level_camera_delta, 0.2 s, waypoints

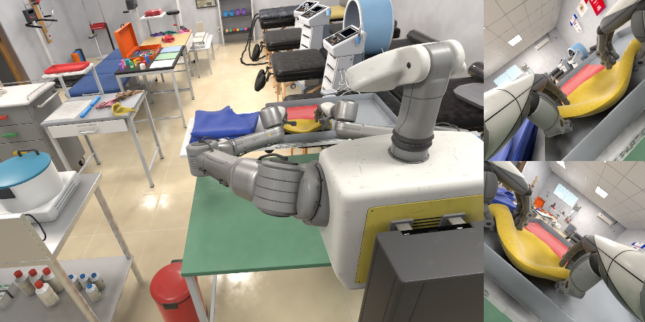R 281 693 1231, -8 91 40, -19 -41 89, 31, tips 15 27 134, 25 74 135, 6 74 135, -11 74 131. L 113 692 1235, 10 91 39, -23 41 -89, 30, tips 15 -27 134, 25 -74 135, 7 -74 136, -11 -74 131. Base. Camera 1028, -6 57 82, 99 10 0

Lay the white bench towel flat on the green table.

R500496492500500500499t500500500i500501500m500500500r500501500 L501496493t500500500i500500500m500499500r500500500 B500500500
